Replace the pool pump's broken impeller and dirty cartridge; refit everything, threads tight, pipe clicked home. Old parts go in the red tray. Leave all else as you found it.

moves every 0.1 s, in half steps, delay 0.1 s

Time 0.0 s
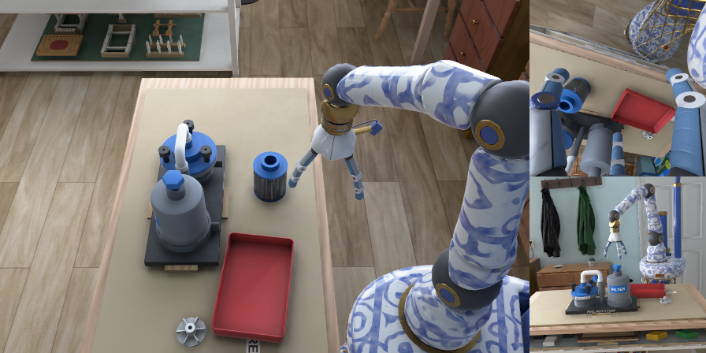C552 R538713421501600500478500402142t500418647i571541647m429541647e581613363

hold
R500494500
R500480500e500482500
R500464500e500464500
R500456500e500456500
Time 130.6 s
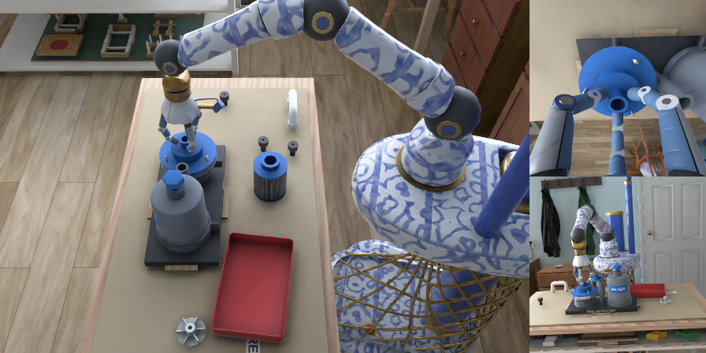C552 R454731462500600500449500414032t500476647i521512647m479512647e531640460

Rt500505500i495497500m505497500
Rt500503499i496497498m505497498
Rt500510495i487492493m514492493
Rt500517491i478487486m522487486
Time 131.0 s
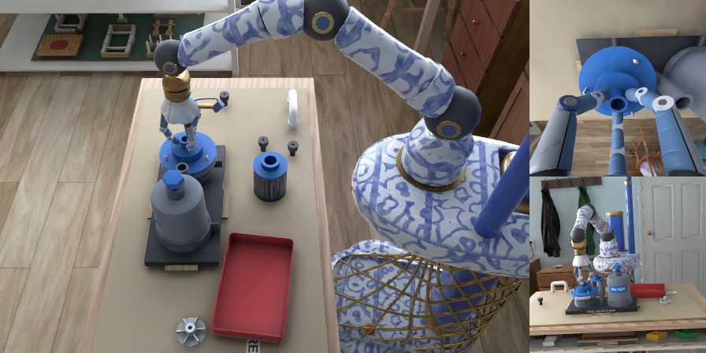C552 R454731462500600500449500414026t500479647i518511647m482510647e531640460

R500496500t500520490i476486485m524486484
R500478500
R502458499500498500500t500518491
R502444499m523488486
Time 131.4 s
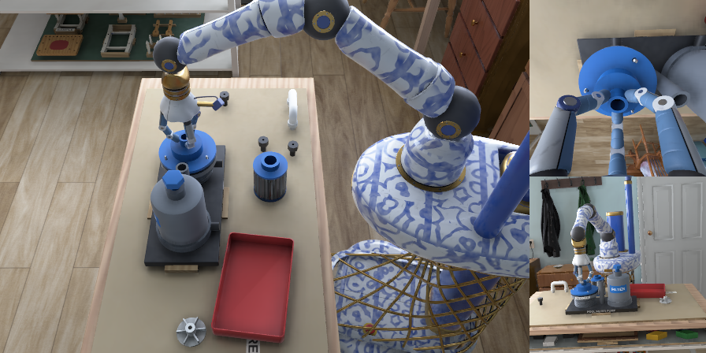C552 R454727462500600500449500414024t500480646i517510646m483509646e532638460

R503436501
R506436504
R512446511
R523470526
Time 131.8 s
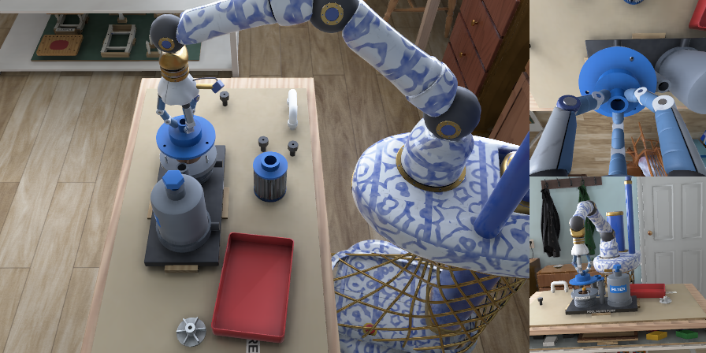C552 R455715463499600500449500414023t500480646i518509646m484510646e534635459

R537494543
R551508559i476488486m522486486
R562516568
R566520573
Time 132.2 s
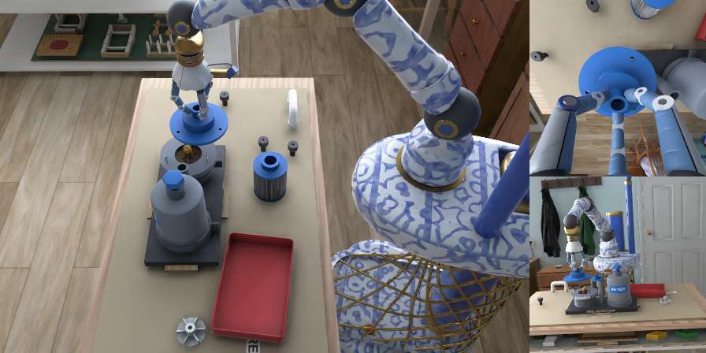C552 R464715474499600500449499414023t500480646i518509646m484510646e541629463

R567522575
R566528573
R566536573
R560544569
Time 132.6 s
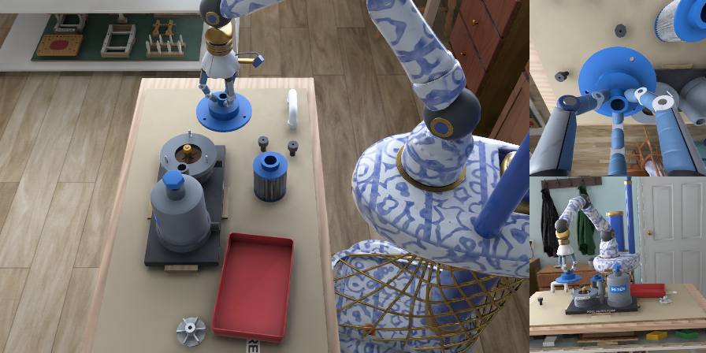C552 R478721490499600499449499414023t500480646i517510646m483510646e550624470

R557552566
R554556562502500499500
R553562560
R543572549
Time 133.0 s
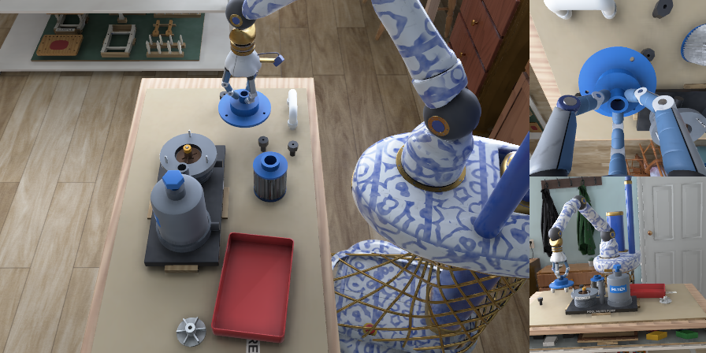C552 R492735506499600500449500414023t500480646i517510646m483510646e555626480

R533580536m521485486
R517572520
R506562506
R501544502
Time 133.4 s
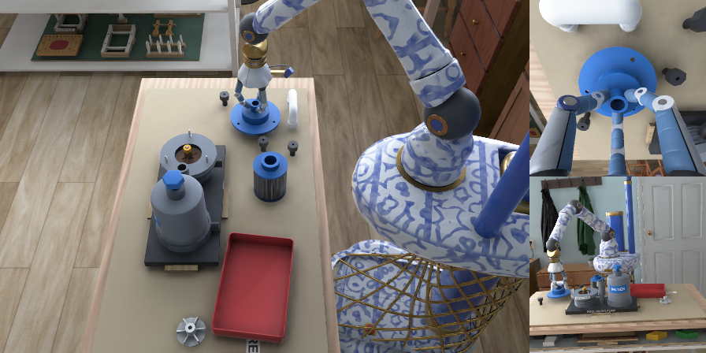C552 R497749512500600500450500414023t500480646i517510646m483509646e553631485

R500526500
R500512500
hold
R499500498
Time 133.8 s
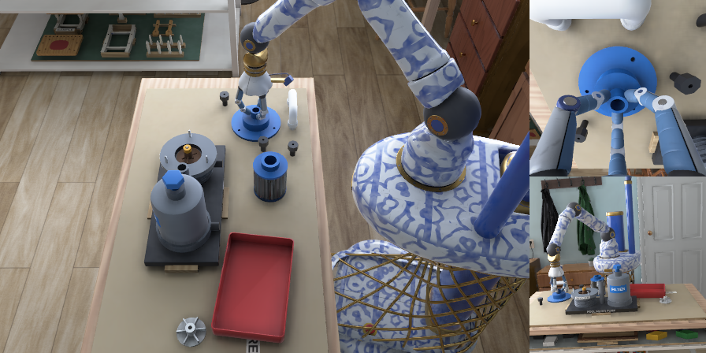C552 R497754512500600500449500414023t500480646i517510646m483509646e550635487

hold
Rt500514493i482491490m517489490
R500500500t500505498i493497497m506496497
R500500500500502500500t500499500i501500500m499500500
Rt500499500i501501500m499500500
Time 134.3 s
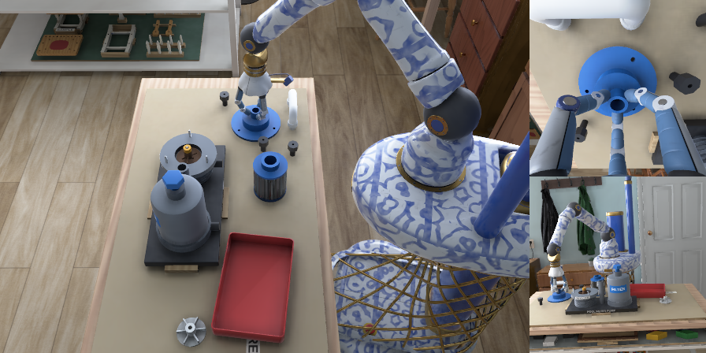C552 R497754511500600500449500414025t500479646i518510646m482510646e550635486

Rt500498500i501501500m499501500
Rt500498500i501501500m499501500
R500496500t500495500i505503500m495503500
R500480500t500495500
R499462498500498500500t500497500
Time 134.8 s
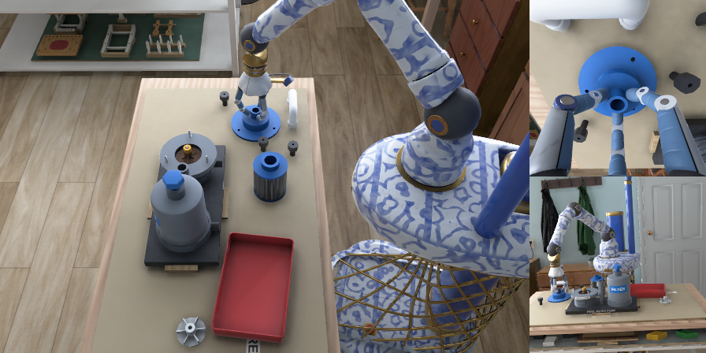C552 R497754511500600500449500414031t500476646i520512647m480511647e550635486

R496450493
R487444485
R473452469
R460462454
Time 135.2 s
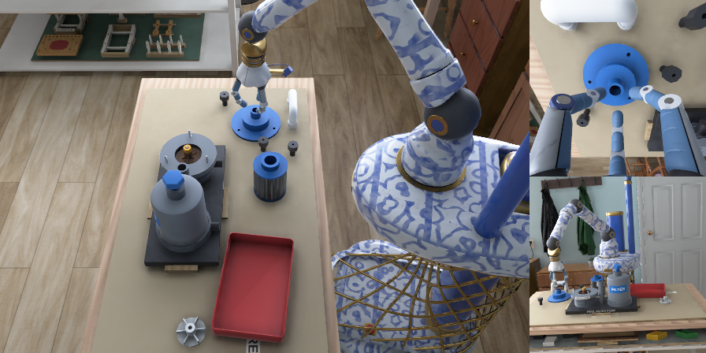C552 R495743509499600500449500414039t500472646i524514647m476514647e553629482

R447464441
R443462434
R440462431
R440466431
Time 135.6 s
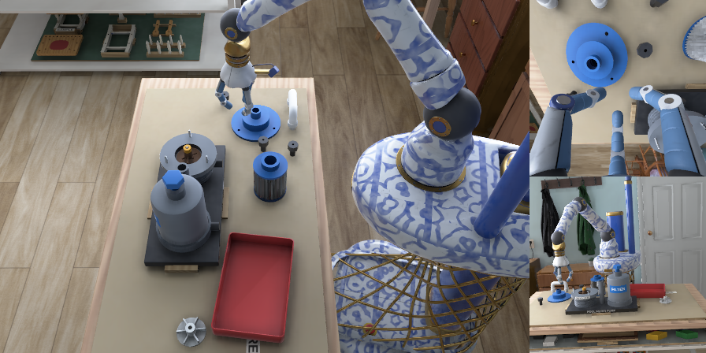C552 R483734496500600500449500414039t500472646i524514647m476514647e548627474

R440472431
R439480429
R440488431
R438494434
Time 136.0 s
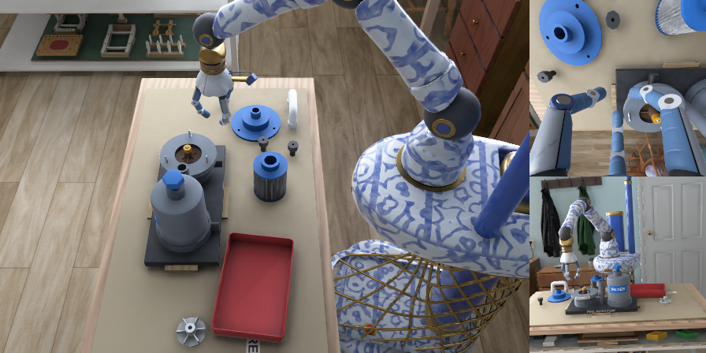C552 R470729480500600500449500414039t500472646i524514647m476514647e541630467

R440498433
R446500438
R457500453
R470500468
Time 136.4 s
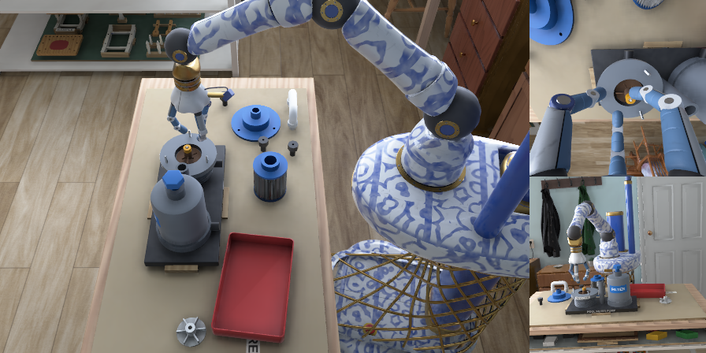C552 R458728467500600500449501414039t500472646i524514647m476514647e534636461

R486500483
hold
hold
hold
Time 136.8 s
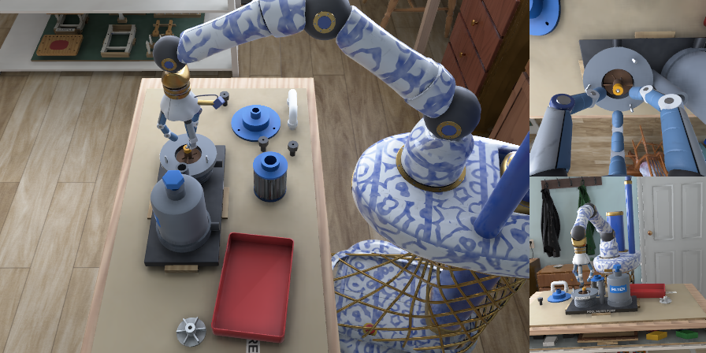C552 R455729463500600501449500414039t500472646i524514647m476514647e532639459

hold
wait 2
R497520499
R497538499
R497542499
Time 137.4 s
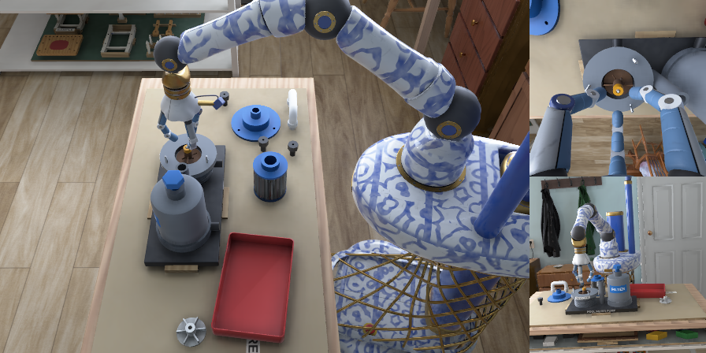C552 R454730463500600500449500414039t500472646i524514647m476514647e531639459

R499536498
R500522500
hold
hold
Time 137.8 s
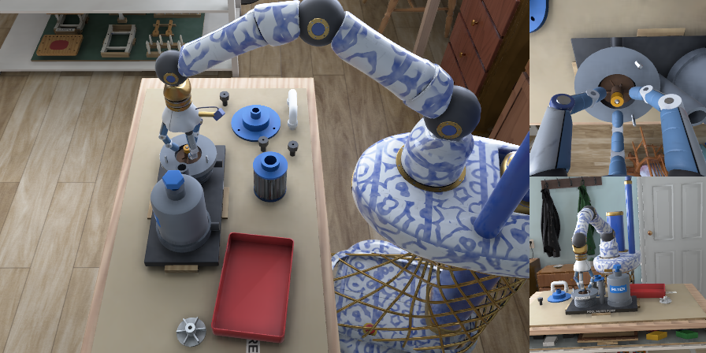C552 R454738462500600500449500414039t500472646i524514647m476514647e529643459

hold
Rt500505500i496498500m504498500
hold
Rt500505500i496498500m504498500
Rt500505500i496498500m505497500
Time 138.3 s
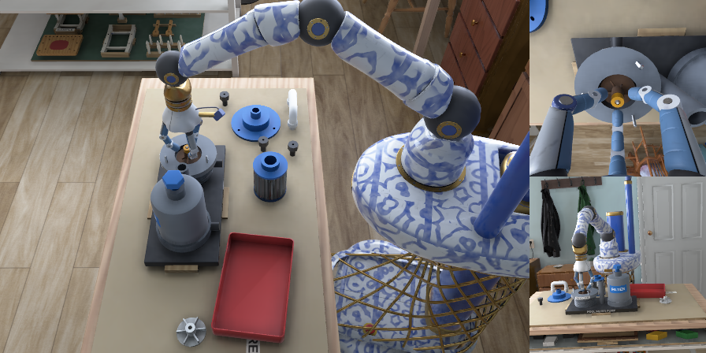C552 R454738462500600500449500414033t500476646i522513647m478512647e529643459

Rt500505500i496498500
Rt500505500i496497500m505497500
Rt500505500i496497500m505497500
Rt500505500i496497500m505497500
